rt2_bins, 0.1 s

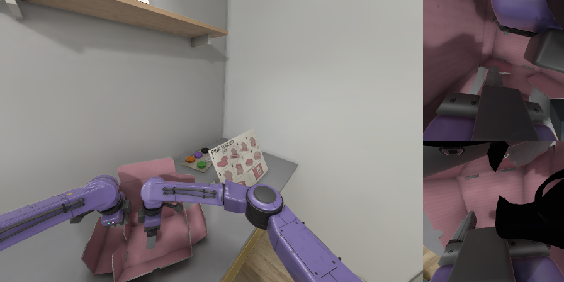R 528 95 844, 0 22 -98, 100 5 2, 84. L 572 187 889, 27 1 -96, -96 -5 -27, 0. Base. Camera 138 -26 1388, 87 -26 -43, -29 -96 0

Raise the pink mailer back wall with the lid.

0 124 120 142 125 121 128 28 128 128 128 128 128 128 255 128 128 128
